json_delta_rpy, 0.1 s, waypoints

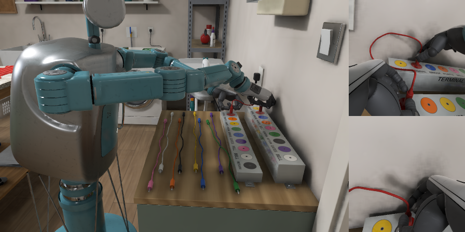R 728 160 87, 29 53 -80, 87 -49 -1, 7, tips 17 31 107, 18 63 108, 6 43 74. L 617 199 49, 9 -84 -54, -99 -10 0, 8, tips 18 -30 106, 18 -63 108, 6 -43 74. Base. Camera 445 -842 436, -7 93 -37, 100 7 0

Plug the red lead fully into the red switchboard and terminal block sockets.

{"right": {"position": {"x": 0.7, "y": -1.0, "z": -0.7}, "rotation": {"roll": 0.0, "pitch": -0.1, "yaw": 0.3}, "grip": 0.08, "thumb": {"thumb_x": 0.0, "thumb_y": -0.1, "thumb_z": 0.0}, "index": {"index_x": -0.3, "index_y": 0.7, "index_z": 0.1}, "middle": {"middle_x": -0.2, "middle_y": 0.3, "middle_z": 0.5}}, "left": {"position": {"x": 0.3, "y": 0.1, "z": 2.5}, "rotation": {"roll": 6.5, "pitch": 0.6, "yaw": -3.0}, "grip": 0.09, "thumb": {"thumb_x": 0.3, "thumb_y": 0.2, "thumb_z": -0.1}, "index": {"index_x": -0.2, "index_y": 1.0, "index_z": -0.1}, "middle": {"middle_x": 0.0, "middle_y": 0.0, "middle_z": 0.6}}}
